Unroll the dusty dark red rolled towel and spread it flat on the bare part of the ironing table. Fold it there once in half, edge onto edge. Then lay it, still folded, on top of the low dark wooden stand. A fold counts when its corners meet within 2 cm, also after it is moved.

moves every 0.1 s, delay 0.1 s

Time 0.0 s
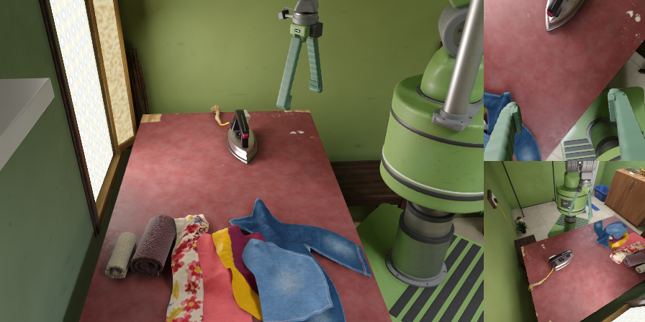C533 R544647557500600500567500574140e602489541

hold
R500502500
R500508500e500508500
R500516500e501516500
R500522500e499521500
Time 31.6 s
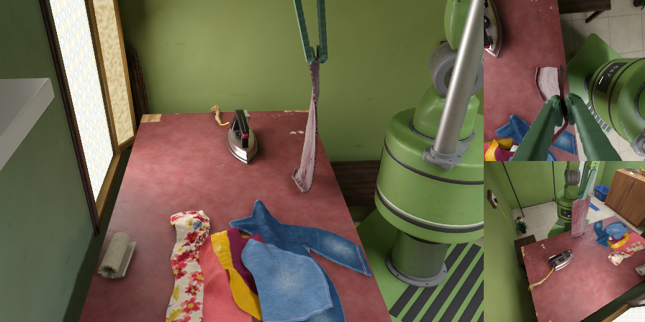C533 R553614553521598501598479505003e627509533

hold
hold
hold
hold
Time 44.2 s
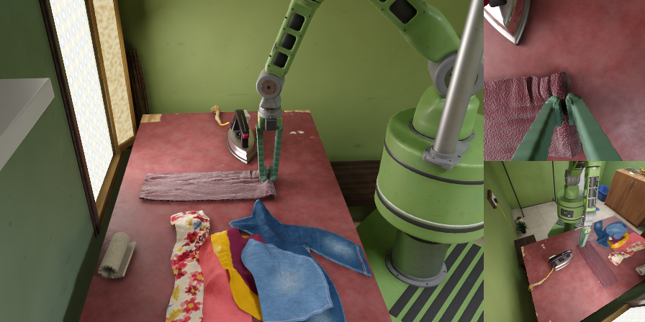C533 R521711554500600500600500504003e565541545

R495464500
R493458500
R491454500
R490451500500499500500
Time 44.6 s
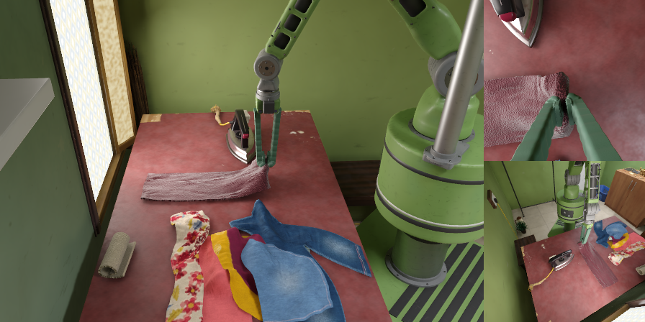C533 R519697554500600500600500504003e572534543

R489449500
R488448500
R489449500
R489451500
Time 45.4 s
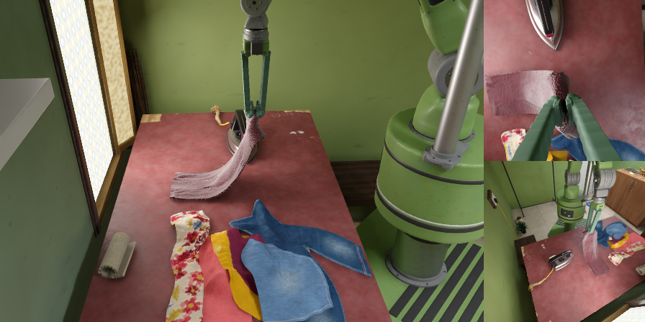C533 R509650554499600500600501505003e593520539

R488453500
R488453499
R488454499
R489458499
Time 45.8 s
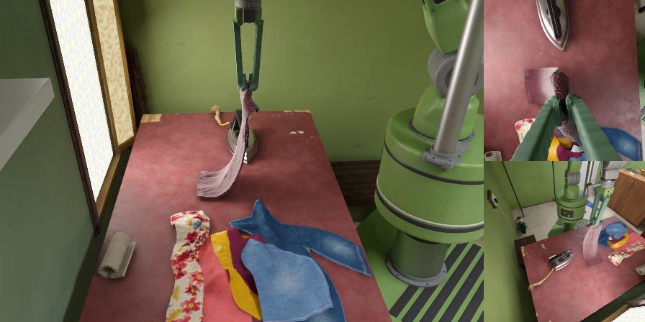C533 R504629554500600500600500505003e595519538

R491464500
R493474500
R496484500
R498493500
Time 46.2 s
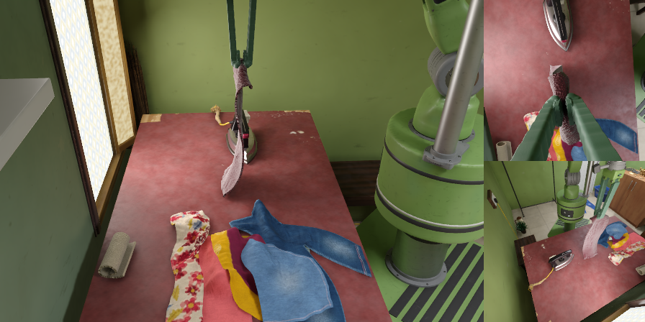C533 R500615553500600500600500505003e595519538

hold
hold
hold
hold
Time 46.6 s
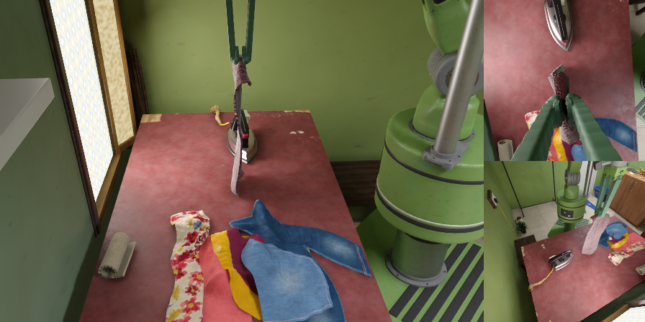C533 R500614553500600500600500505003e595519538

hold
hold
hold
hold
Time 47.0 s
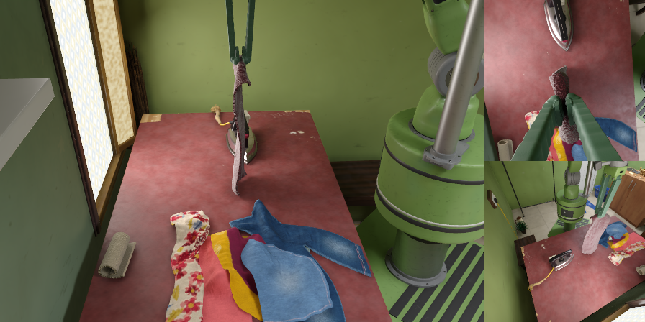C533 R500614553500600500600500505003e595519538

hold
hold
hold
hold
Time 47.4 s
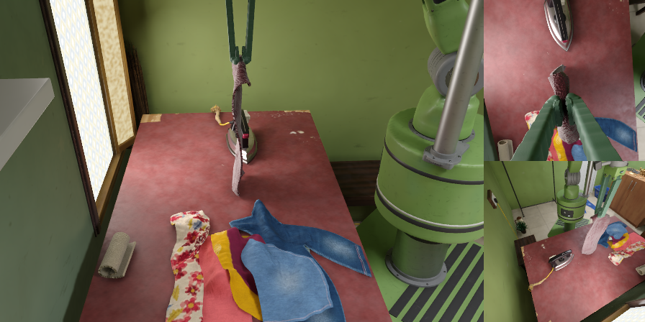C533 R500614553500600500600500505003e595519538

hold
hold
hold
hold
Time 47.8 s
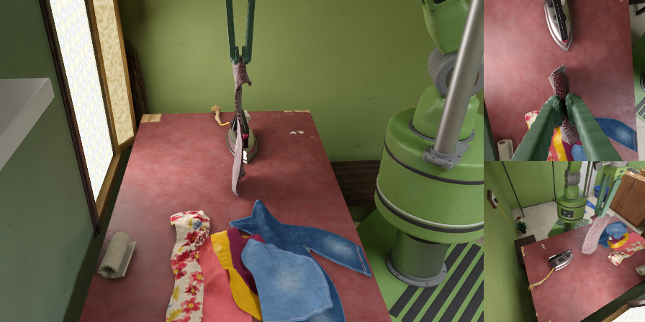C533 R500614553500600500600500505003e595519538

hold
hold
hold
hold
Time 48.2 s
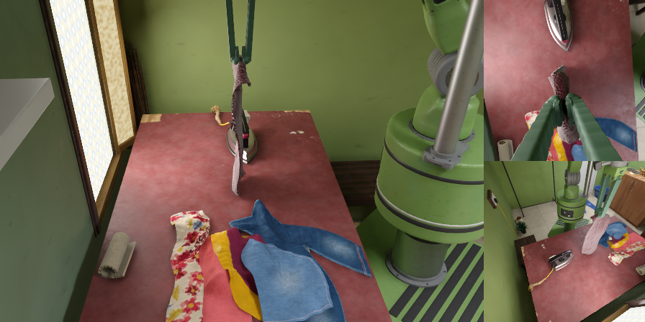C533 R500614553500600500600500505003e595519538

hold
hold
hold
hold
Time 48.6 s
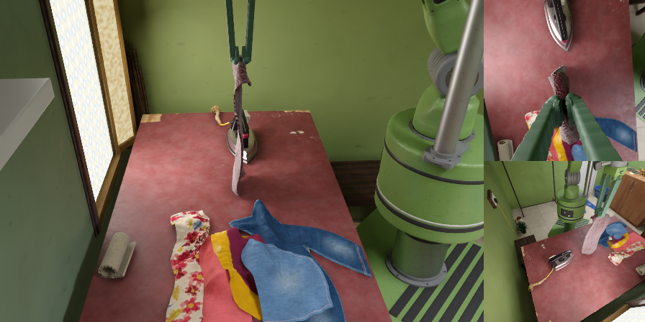C533 R500614553500600500600500505003e595519538

hold
hold
hold
hold
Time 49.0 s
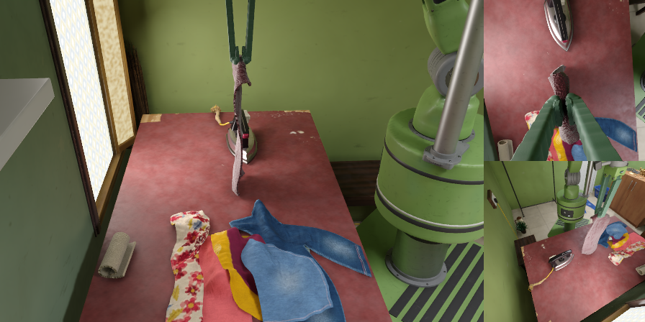C533 R500614553500600500600500505003e595519538

hold
hold
hold
hold
R499503500
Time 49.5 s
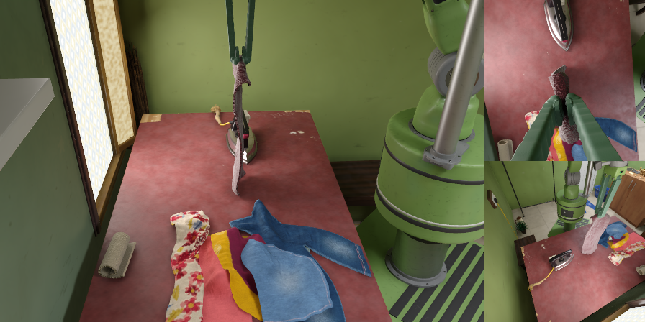C533 R500614553500600500600500505003e595519538

R497509500
R494517499
R491524499
R487529499
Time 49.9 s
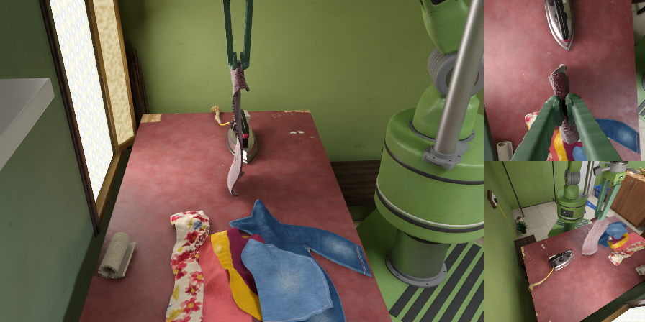C533 R498621553500600500600500505003e591521538

R483533500
R478533499
R474533499
R471532498
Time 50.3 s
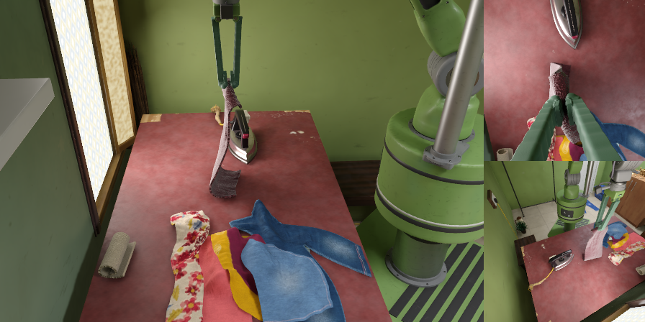C533 R488636553501600500600499505003e580528539

R469531498
R468531498
R467532498
R467533498
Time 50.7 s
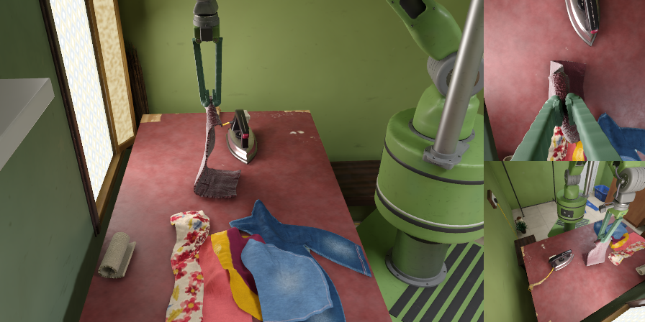C533 R475650552501600500600499505003e566540540

R466533499
R465531499500500502500
R464529498500500504500
R462523498500500506500
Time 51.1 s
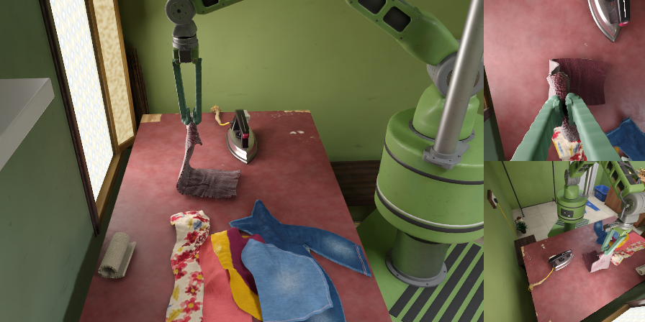C533 R459664551500600500600500505003e553557540

R460517498500500508500
R457512498500500510500
R454509498501500512500
R454506498501500513500
